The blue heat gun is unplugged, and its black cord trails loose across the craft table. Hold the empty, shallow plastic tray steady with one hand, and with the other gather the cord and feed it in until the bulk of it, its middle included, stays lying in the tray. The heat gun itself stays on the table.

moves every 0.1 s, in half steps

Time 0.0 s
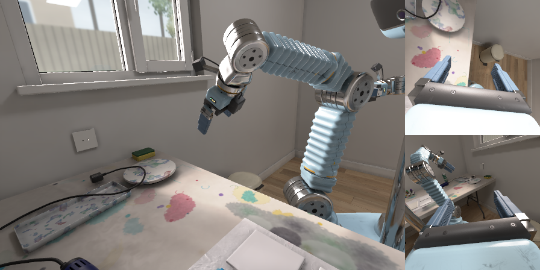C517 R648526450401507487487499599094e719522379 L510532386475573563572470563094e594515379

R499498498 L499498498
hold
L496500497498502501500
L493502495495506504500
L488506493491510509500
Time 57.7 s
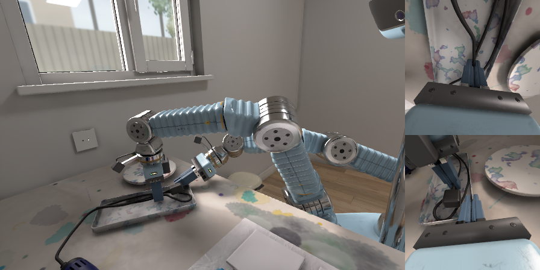C517 R476584393414545476473500596006e606562397 L464587378500599510470490595005e543528356

L504498500504500489500
L504498500503500492500
L504498500503500492532e487504504
hold
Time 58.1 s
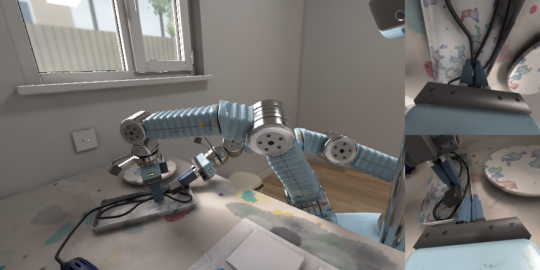C517 R476584393414545476473500596006e606561397 L465587378507599513469490595016e540530356

hold
hold
hold
hold
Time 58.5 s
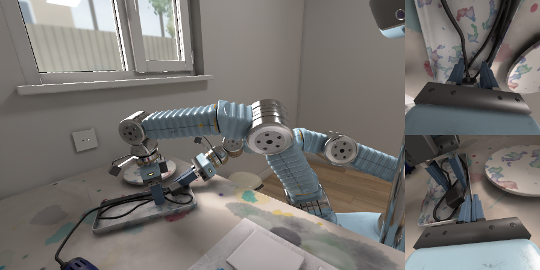C517 R476584393414545476473500596006e606561397 L465587379508599513469490595037e539530357

L501494497
L503476496
L504452498
L500438496498498505500
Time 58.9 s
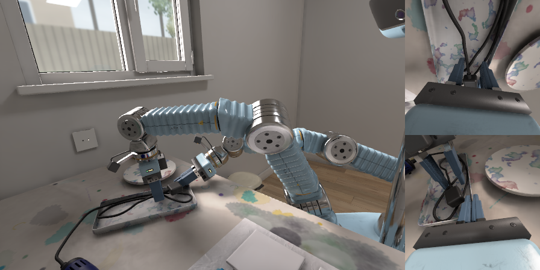C517 R476584393414545476473500596006e606561397 L465582378508599513469490595037e539529357

L498438492496498511497
L498454486493500517500
L497474479490500525500
L495490476488500530500
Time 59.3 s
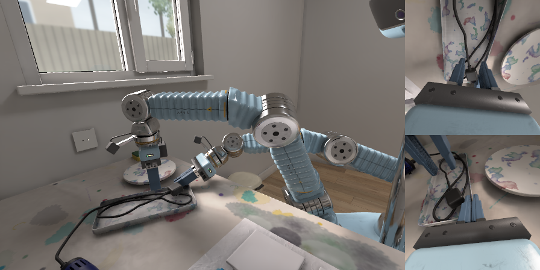C517 R476584393414545476473500596006e606562397 L464573375495600508470491595034e545526359

L493496472487498533500
L493496472485498534500
L494496474485500534496
L492496475487500533500
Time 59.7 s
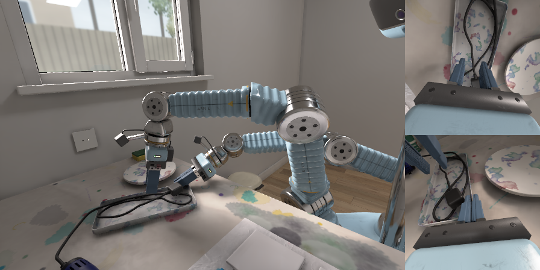C517 R476584393414545476473500596006e606562397 L462573370472596497471494595031e557523353

L493494472488498535500
L493494472488498535500
L494494474487500533496
L494492474487500533500
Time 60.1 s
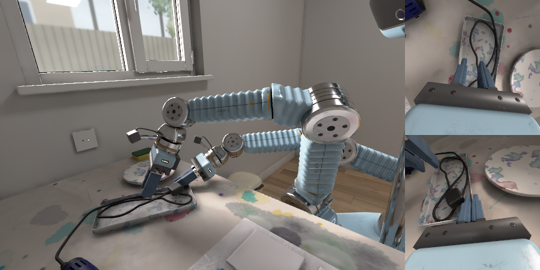C517 R476584393414545476473500596006e606562397 L460572364449585489472496596026e568522349

L496492473485498534500
L496492473485498534500
L495492476487500533500
L497494479491500527500
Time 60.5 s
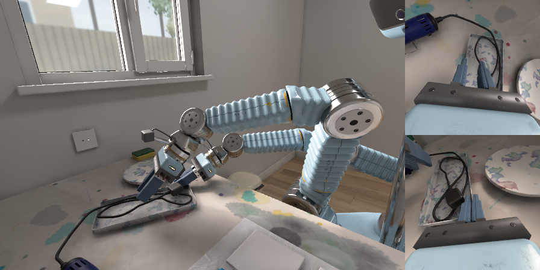C517 R476584393414545476473500596006e606562397 L459571358430569480471499596026e577521351

L498494486492500520497
hold
L501496497499500503500
L502496499
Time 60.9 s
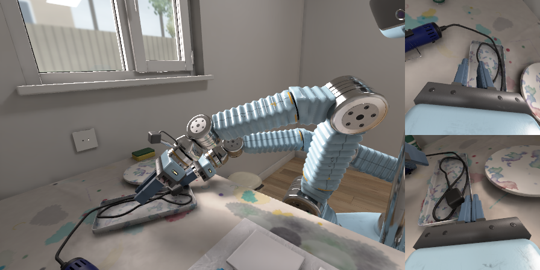C517 R476584393414545476473500596006e606562397 L459571357424562478472500596023e580520353

hold
hold
hold
L501518497500498500500
L500540496
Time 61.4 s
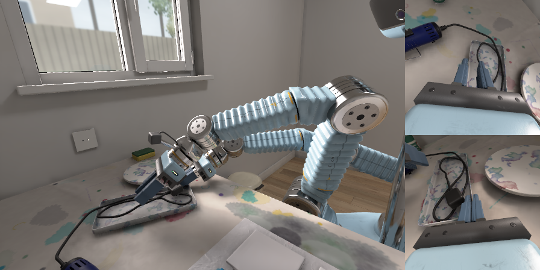C517 R476584393414545476473500596006e606562397 L459572356425562477471500596023e580520354

L500554496500496500500
L502556495e481488544
L502546499e481490540
L503534501e483494526
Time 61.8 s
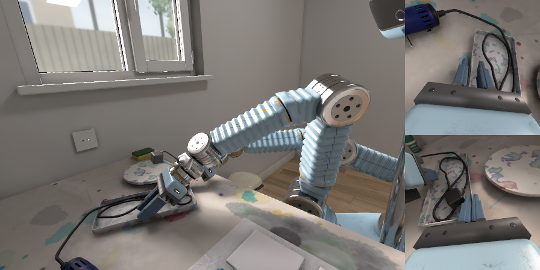C517 R476584393414545476473500596006e606562397 L458584355425562476469500595023e577517361

L503516501
hold
hold
R502504499499500498511 L499506498499500498497
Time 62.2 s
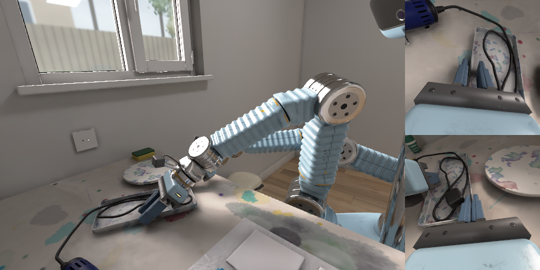C517 R476584393414545476473500596006e606562397 L459585356424561476469499595024e576517362

hold
hold
R502504499502500499500 L502506499499500498497
R502504499
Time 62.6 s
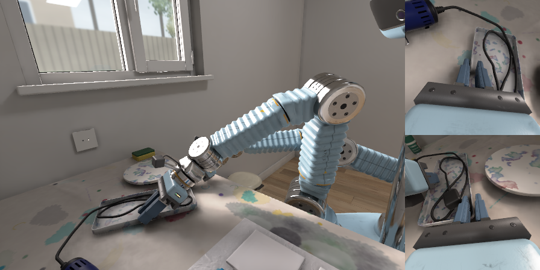C517 R476584393414545476473500596017e606562397 L458585356424561476470499595018e576517363

L502506499499500498497
hold
L502506499498500496497
hold
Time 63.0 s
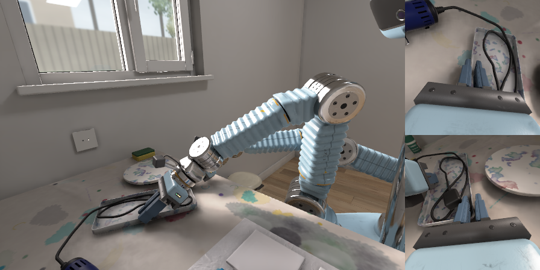C517 R476584393414545476473500596017e606562397 L459585356424560476470499595012e576517363

L500506500501500497497
hold
L500506500499500498497
hold
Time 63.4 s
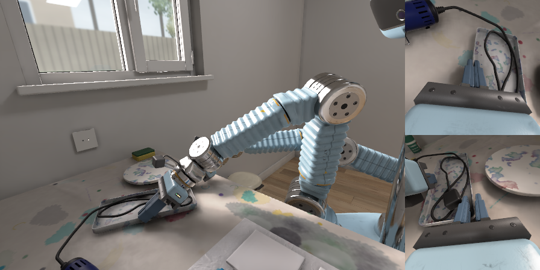C517 R476584393414545476473500596017e606562397 L459585355424560476470499595003e576517363

hold
R503500501
R510482502
R520460504
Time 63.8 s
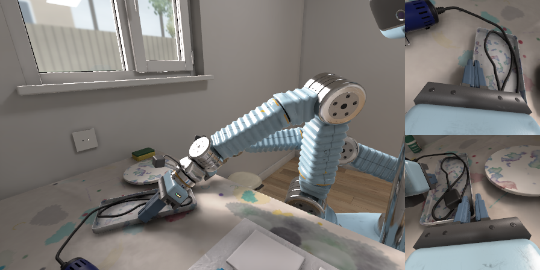C517 R477582393414545476473500596017e606561397 L459585355424560476470500595003e576517363

R532440511
R543440519500502500503 L497506504
R559448531500506500500 L482504509501502497500
R576460543500508500500 L462504514501504497500
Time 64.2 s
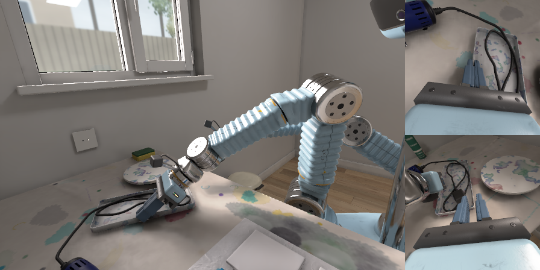C517 R487571399413545478476500597020e615548399 L456585356424561477471500596003e575517363

R585468552500508500500 L450502511499506498500
R588470553500508500503 L444502504499506498500
R588470553500508500500 L443504496502506499500
R586472554498510501500 L443504492
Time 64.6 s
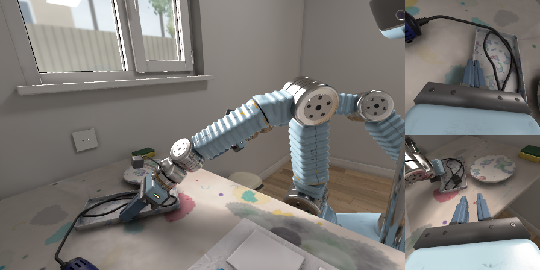C517 R506565410412544484482500598023e634532406 L444585357423561480474499597003e564518365

R585472552498510501500 L443504487499504498500
R586472554500508500503 L442504486
R586470554500508500500 L444504485
R586472554500508500500 L444504485500498500500
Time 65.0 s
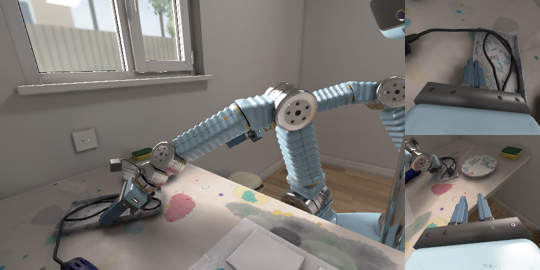C517 R524559421410543490489500599026e651524410 L433585354423561481476500597003e554520366

R588472553500510500500 L441504484500496500500
R589472555500510500504 L444504485500494500500
R585470552500508500500 L452504488500490500500
R582470551500508500500 L460504490500486500500
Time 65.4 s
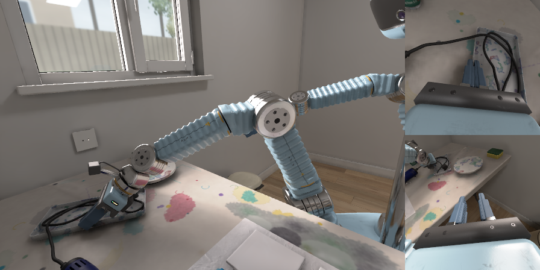C517 R542554433409542496496500600030e668519410 L421585352424561477471499596003e543524368

R567476543500506500500 L471504494500484500500
R550482531500506500500 L480504494500484500500
R526488517 L487504495500484500500
R509494505 L492504497500484500500
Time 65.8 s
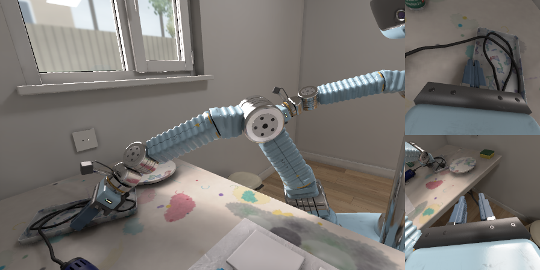C517 R551551438409542499499500600030e677517408 L417585351427561469461500592003e537527369

L496504500500484500500
L496504500500484500500
L498504501500484500500
L498504501500484500500
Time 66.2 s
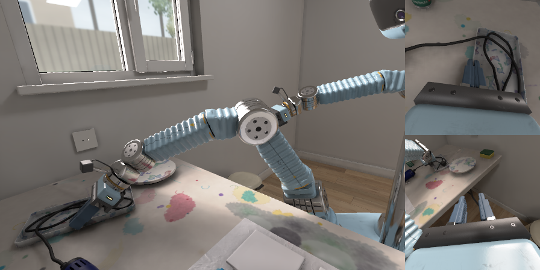C517 R551551439409542499499500600030e677517408 L416585352430561463453500588003e535529370

L501502502502482499500
L502502504502482499500
L504502503500484500500
L504502505500484500500
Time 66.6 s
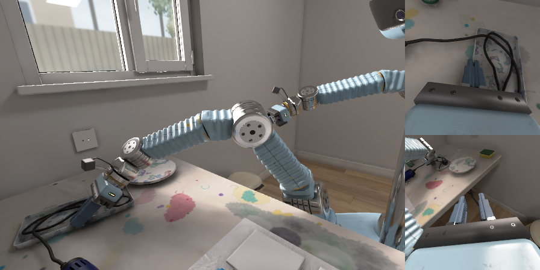C517 R551551439409542499499500600030e677517408 L416585353435561455443500582003e532530371

L504502505502484499500
R502498499 L504502505501484497500
L505502506501484497500
L506502508502484499500
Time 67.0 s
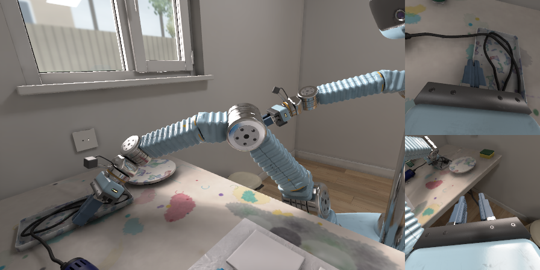C517 R551551439409542499499500600030e677517408 L416585354440561448434500575003e529532371

L505502506502484499500
L505504506502484499500
L505504506501484497500
L506504508501484497500
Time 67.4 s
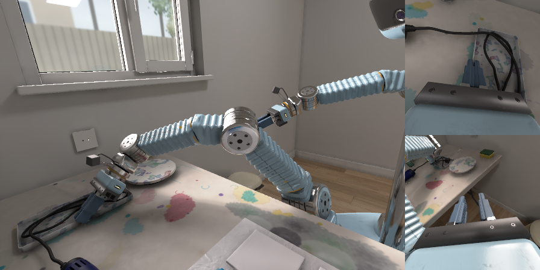C517 R551551439409542499499500600030e677517408 L417585356446561442427500568003e526535371

L506504508502484499500
L505504506502486499500
L503504507502488499500
L504504505502490499500
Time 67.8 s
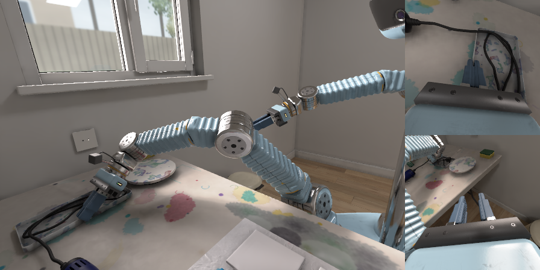C517 R551551439409542499499500600030e677517408 L417585358451561438421499561003e523537372

L504504503501492497500
hold
hold
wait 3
R504494498
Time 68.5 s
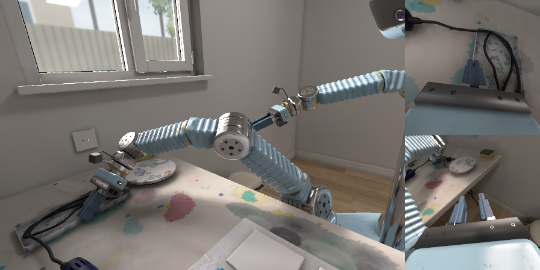C517 R551551439409542499499500600030e677517408 L418585358452561437420500560003e522538373

hold
hold
hold
L504504498502498499517
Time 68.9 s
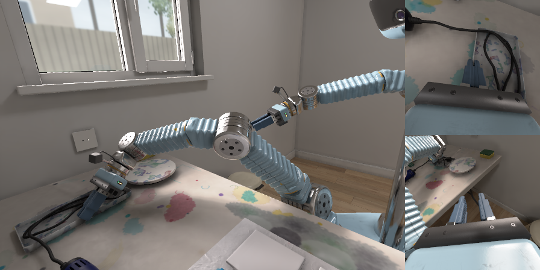C517 R551551439409542499499500600030e678517407 L418585358452561437420500560003e522538373

hold
hold
hold
L500492500
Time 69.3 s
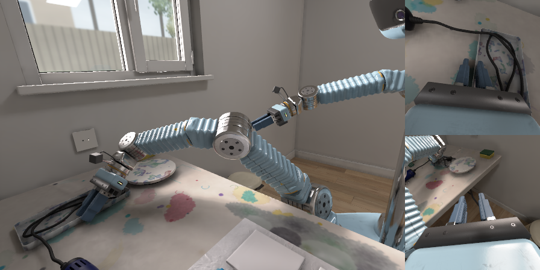C517 R551551439409542499499500600030e677517407 L418585358453561436419499559020e522538373

L502470499
L507446501500502500500
L516434501500506500500
L532432502500512500507
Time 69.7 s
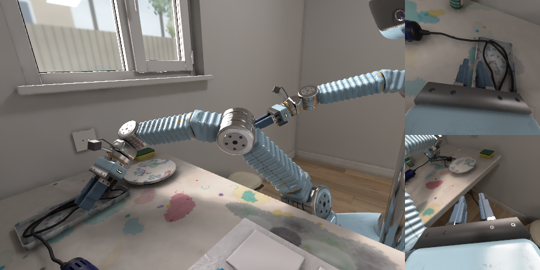C517 R551551439409542499499500600030e678517407 L420574358451561438421499562020e525535374

L554432507499520503500
L570436513498526501512
L577448516497528499500e614440640
L577448516496528502506e606466638
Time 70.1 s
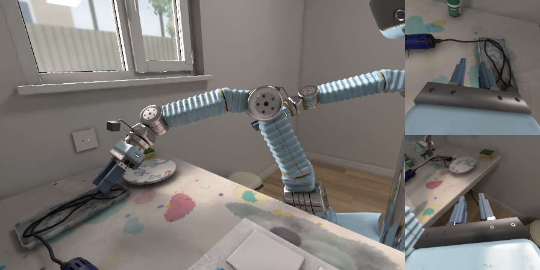C517 R551551439409542499499500600030e678517407 L434563361440560447434501575037e546521392

L578438514498526505500e602480597
L574440511500524504500e587490567
L559456507501520502500e557504564
R501498497 L538472504500514500500e528514562
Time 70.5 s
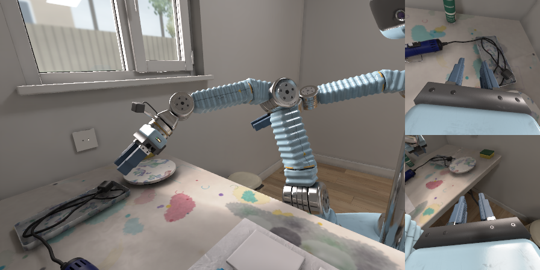C517 R551551439409542499499500600030e677517407 L447553364430557457447499585038e564519410

L515486504e505510538
L504496500500502500503e498504510
Le498500501
L502496499
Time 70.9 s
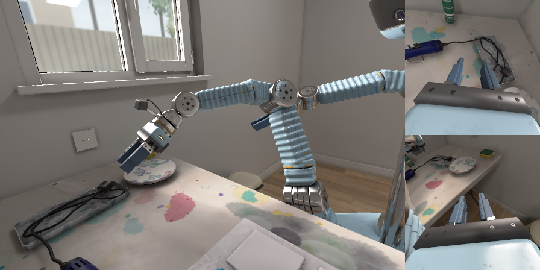C517 R551551439409542499499500600030e677517407 L448552364429557458449500586041e565520415

hold
hold
hold
hold
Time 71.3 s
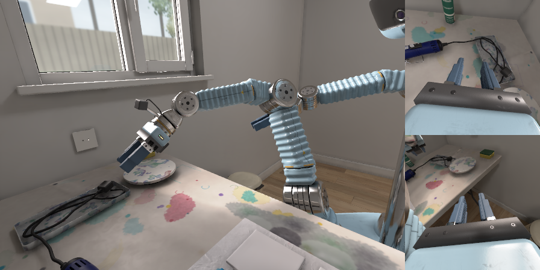C517 R551551439409542499499500600030e677517407 L448552364429557458449500586041e565520415

hold
L501496497
hold
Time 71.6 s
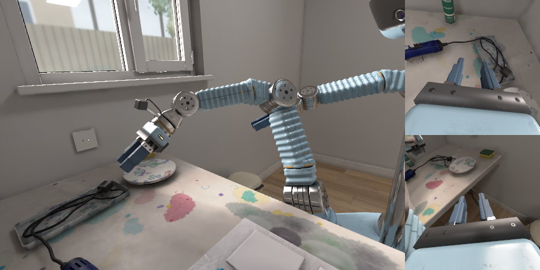C517 R551551439409542499499500600030e677517407 L448552364429557458449500586041e565520415

hold
hold
hold
hold
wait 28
done
